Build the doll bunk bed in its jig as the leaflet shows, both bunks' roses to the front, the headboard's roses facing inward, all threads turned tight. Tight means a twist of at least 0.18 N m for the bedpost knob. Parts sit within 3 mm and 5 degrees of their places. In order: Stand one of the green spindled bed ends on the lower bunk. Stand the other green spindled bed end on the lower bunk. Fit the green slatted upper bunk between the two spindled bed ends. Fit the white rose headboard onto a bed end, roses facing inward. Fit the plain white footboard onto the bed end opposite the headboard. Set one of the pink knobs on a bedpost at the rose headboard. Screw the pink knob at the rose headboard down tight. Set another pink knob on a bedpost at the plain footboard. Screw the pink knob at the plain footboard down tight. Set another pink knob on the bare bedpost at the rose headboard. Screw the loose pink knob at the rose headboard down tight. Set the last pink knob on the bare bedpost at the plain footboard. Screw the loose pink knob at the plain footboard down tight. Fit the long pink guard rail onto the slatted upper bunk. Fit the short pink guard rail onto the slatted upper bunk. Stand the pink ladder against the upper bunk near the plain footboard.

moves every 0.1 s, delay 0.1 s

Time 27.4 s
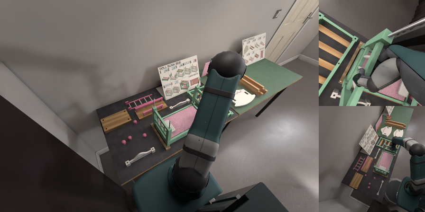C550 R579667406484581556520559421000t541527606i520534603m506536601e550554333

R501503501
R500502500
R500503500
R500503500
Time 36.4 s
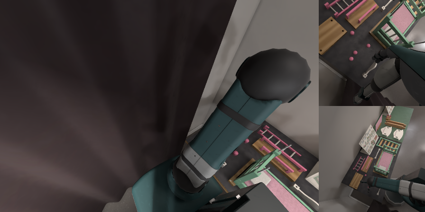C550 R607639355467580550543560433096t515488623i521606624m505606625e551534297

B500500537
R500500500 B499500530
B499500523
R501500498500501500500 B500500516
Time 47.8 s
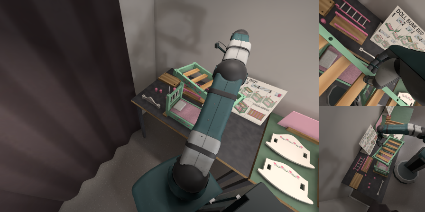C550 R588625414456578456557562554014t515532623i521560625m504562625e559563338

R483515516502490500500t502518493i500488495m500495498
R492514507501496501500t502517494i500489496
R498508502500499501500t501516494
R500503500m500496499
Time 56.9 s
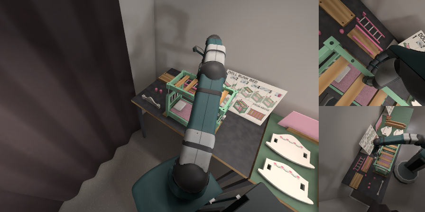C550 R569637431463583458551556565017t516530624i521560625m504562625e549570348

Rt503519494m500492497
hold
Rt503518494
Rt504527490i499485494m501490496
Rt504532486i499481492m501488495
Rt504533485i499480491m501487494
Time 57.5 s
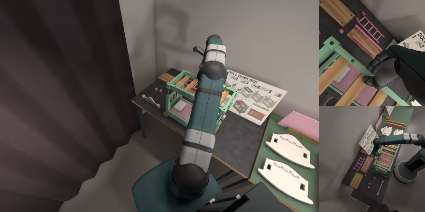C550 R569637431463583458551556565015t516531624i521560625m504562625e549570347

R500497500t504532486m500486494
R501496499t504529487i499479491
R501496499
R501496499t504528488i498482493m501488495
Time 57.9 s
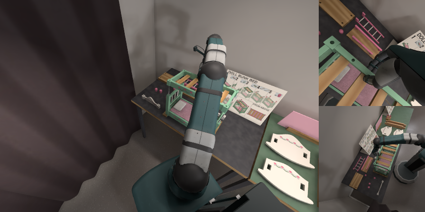C550 R570636431463583458552556565012t516533623i522559625m504560625e549570347

R501497499t503526490i497484494m501490496
Rt502523491i498486494m500491496
Rt502521492i500487495m500492496
R500499499t502518494i500489496m500493497
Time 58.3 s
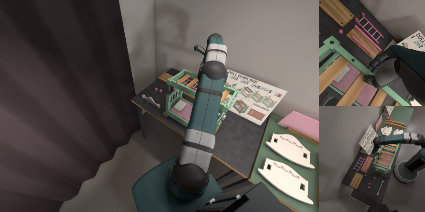C550 R570635431463583458552556565012t516532624i520559625m504560625e549570347

Rt502517494i500490496
Rt502516495i500491497m500494498
Rt501516495i500492497
R500497499t502518494i499491497
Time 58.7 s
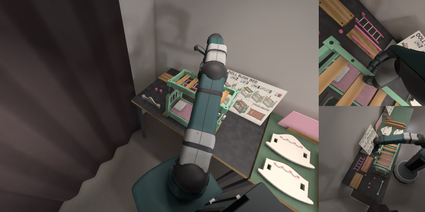C550 R570635431463583458552556565014t516531624i521559625m504560625e549570347

R499495499t502520493
R499494499i499490497
R499494499t502521492m501493497
R500493499t502522492i500489496
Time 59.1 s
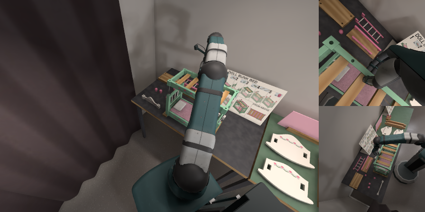C550 R570634431464583458551556565014t516531624i521559625m504560625e549570347

R499494499501500500500t502521493
R497496499502500500500t502520493
R495497498503499499500i499490496
R495499499503499499500
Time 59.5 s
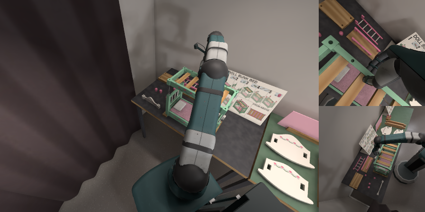C550 R569632431464584460552553567014t516531624i522558625m505560625e549567346

R496499499504499499500
R497500499504500499500
R498500498503500499500t502522492i499489496
R499500499502500500500
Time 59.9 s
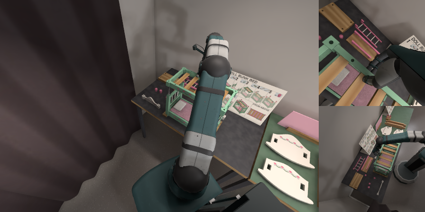C550 R568632431467588466552548571013t516531624i521559625m505560625e547562342

R499500500501500500500
hold
hold
hold
hold
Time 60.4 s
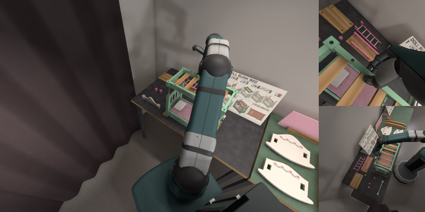C550 R568632431467589467553546572013t516532624i521559625m505560625e546560341

hold
hold
R499499501
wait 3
R499501499t500521492i499488496
R499502499
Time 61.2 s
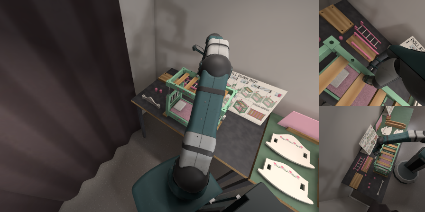C550 R568632431467589467553546572013t516532624i521559625m505560625e546560341

R499502500
hold
hold
R499501500501500500500t500515495i500491497m500495498
Rt500505498i500497499m500498499
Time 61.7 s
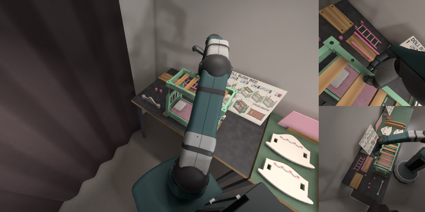C550 R568633431467589467553546572013t516532624i521559625m505560625e547560341

Rt500499500i500501500m500501500
Rt500497500i500503500m500504500
Rt500496500i500505500m500506500
Rt500491500i500512500m500510501
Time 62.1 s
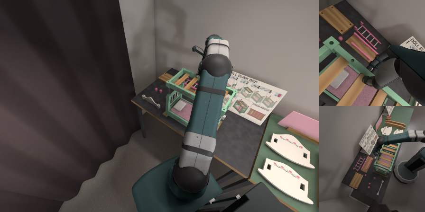C550 R568633431467589468553545572017t516529624i521560625m504561624e546560341

Rt499494500i500510500
Ri500506500
hold
hold
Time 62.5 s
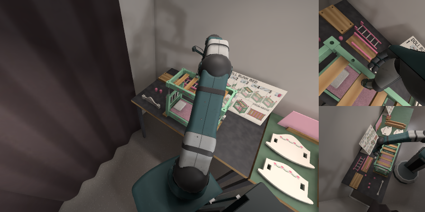C550 R568634431467589468553545572034t515522624i521571625m504571625e546560341

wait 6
R501500499
R503500497499500500500
R507500495498500500500
R512501491497500501500
R517501487495501501500
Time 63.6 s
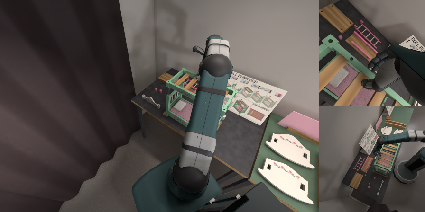C550 R569634430467589467553546571034t515522624i521571625m504571625e547560341

R520501484495501501500
R520501484495501501500
R517501487496500501500
R512501491496500501500
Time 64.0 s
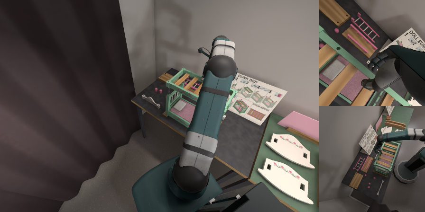C550 R577634423465586462553552567034t515522624i521571625m504571625e551560340

R507500495
hold
hold
hold
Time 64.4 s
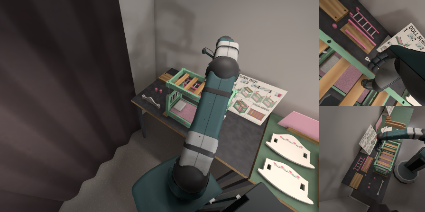C550 R580634421464584459552554566034t515522624i521571625m504571625e552561340

Rt500505500i500495500m500495500
Rt500510500i500490500
Rt500504500i500494500m500495500
Rt500503500i500496500m500495500
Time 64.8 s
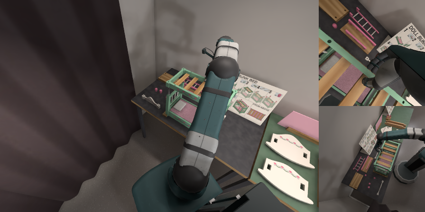C550 R580634421464584459552554566023t515528624i521565625m504566625e552561340

Rt500503500i500498500
hold
Rt500506499i500496499m500497499
Rt502520493i499486495m500492497
Rt504532486i499479491m500488494
Rt503529487i499482492
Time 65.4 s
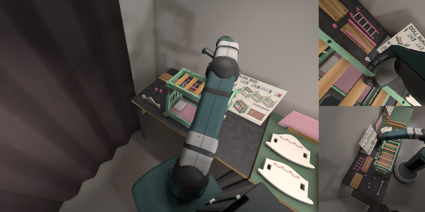C550 R580634421464584459552554566017t515531624i521561625m504563626e552561340

Rt503528488i499482493m500487494
Rt502525490m500488496
Ri499483494
Rt502522492i499485495m501489496
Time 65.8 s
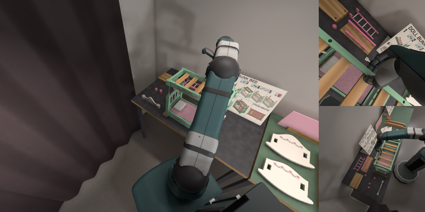C550 R580634421465584460552554566013t515533623i522560624m504562625e552561339

Rt502518494i499488496m501492497
Rt501514495i499491496m501493497
Rt500511497i499493498m500495498
Rt500508498i499495499m500496499
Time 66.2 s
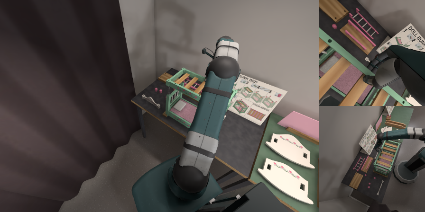C550 R580634421465584460552554566015t516532624i522560625m504562625e552561339

R499499500t500511497i499494498m500495498
R499497500t500513496
R500496500t500512496i500495498
R501494500t500513496
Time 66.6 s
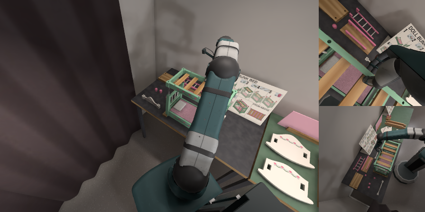C550 R580634421464584459552554566016t515530624i521560625m504562625e552561339

R503496499t501516495i500492498m501494498
R504497499t501519493i499489496m501492497
R504498500t501520493i499488496
R503498500i499489496
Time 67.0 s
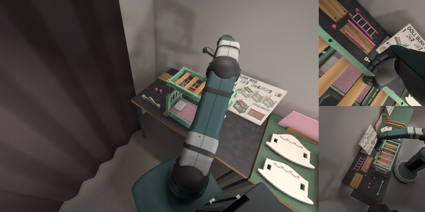C550 R581633421465584460552554566016t516531624i521561625m504563625e553561339

Ri499489496
R501499500498500501500
R500499500
hold
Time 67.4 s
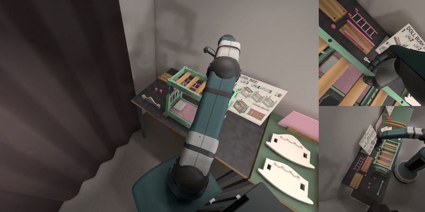C550 R582632421464584459552554566015t515532624i521561625m505563625e553562340

hold
R500498499
R500497499
R500497499500500500500
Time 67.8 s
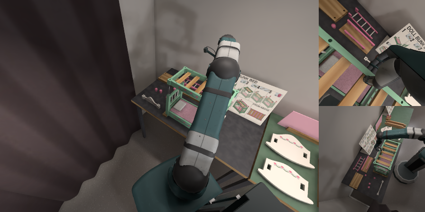C550 R582632421464584459552554566015t515532624i520560625m505562625e553562340

R500497499500499500500
R499496498
R499496499
R500497499500499500500
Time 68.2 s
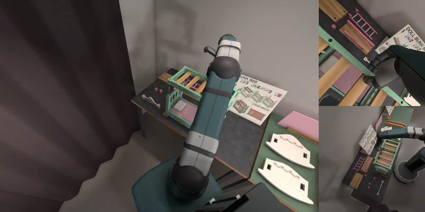C550 R582631420465584459552554567015t515532624i520560625m505562625e553561339

R500498499
R500498499
hold
hold
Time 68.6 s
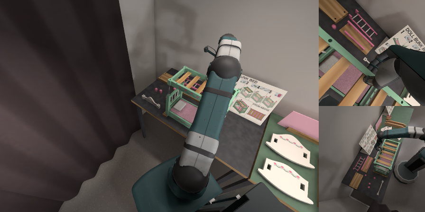C550 R582631420466585460551553567015t515532624i520560625m505562625e553560339

hold
hold
hold
hold
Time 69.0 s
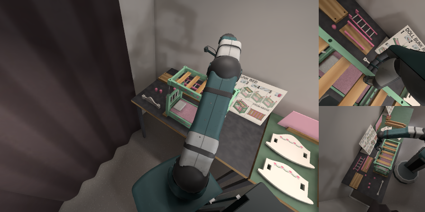C550 R582631420466585460551553568015t515532624i520560625m505562625e553560339

hold
R499499500
R499499500500501501500
hold
R500499500
